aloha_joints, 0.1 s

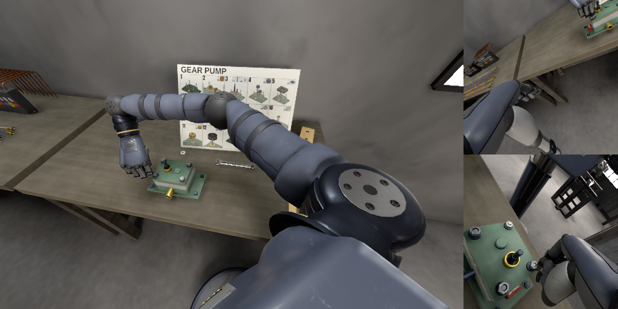R joints 85 13 -91 54 121 -102 -114, 538 -61 962, 0 1 -100, -92 39 1, 0, tips 21 44 80, 16 54 126, 6 43 74, -10 40 66, -22 38 59. L joints 82 101 -67 121 105 -65 -10, 401 401 1093, 0 0 -100, -87 50 0, 96, tips 15 12 123, 21 -106 124, 4 -106 125, -13 -107 122, -28 -104 102. Torso joints 707. Base. Head -42 48. Camera 109 -48 1417, 50 -45 -74, -67 -74 0
[1.428, 1.762, -1.171, 2.104, 1.832, -1.139, -0.168, 1.00, 0.015, 0.012, 0.123, 0.021, -0.106, 0.124, 0.004, -0.106, 0.125, -0.013, -0.107, 0.122, -0.028, -0.104, 0.102, 1.487, 0.227, -1.582, 0.942, 2.116, -1.777, -1.990, 0.00, 0.021, 0.044, 0.080, 0.016, 0.054, 0.126, 0.006, 0.043, 0.074, -0.010, 0.040, 0.066, -0.022, 0.038, 0.059, 0.707, 0.000, 0.000, 0.000, -0.732, 0.838]

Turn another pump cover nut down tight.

[1.429, 1.769, -1.168, 2.126, 1.824, -1.137, -0.152, 1.00, 0.015, 0.012, 0.123, 0.021, -0.106, 0.124, 0.004, -0.106, 0.125, -0.013, -0.107, 0.122, -0.028, -0.104, 0.102, 1.479, 0.308, -1.578, 1.039, 2.106, -1.765, -1.978, 0.00, 0.021, 0.044, 0.080, 0.018, 0.043, 0.123, 0.006, 0.043, 0.074, -0.010, 0.040, 0.066, -0.022, 0.038, 0.060, 0.710, 0.000, 0.000, 0.005, -0.731, 0.838]
